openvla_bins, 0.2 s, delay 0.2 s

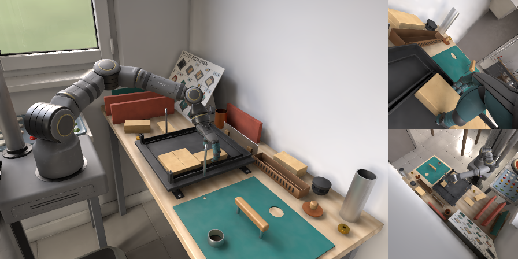R 59 90 962, -1 89 46, 49 41 -77, 51, tips 13 7 105, 18 70 105, 3 70 105. Base. Camera 601, 4 -88 -48

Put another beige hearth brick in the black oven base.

128 128 129 128 128 128 116 128 128 128 128 128 128 128 128 128 128 128 128
